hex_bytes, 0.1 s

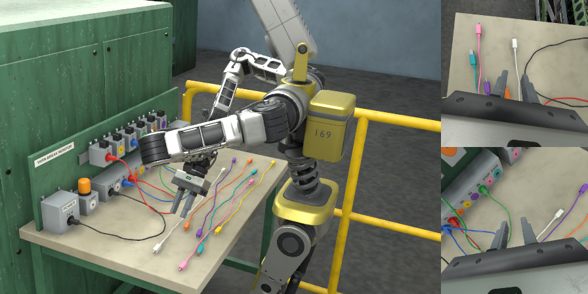R -49 683 1589, -32 81 49, 84 1 54, 28. L -87 734 1229, -34 81 -48, -82 -1 57, 29. Base. Camera 809, 2 38 92, 100 -6 0

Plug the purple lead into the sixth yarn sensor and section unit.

8429458A073B7FB8EABF778C7517ED8997FB736BD7800800800
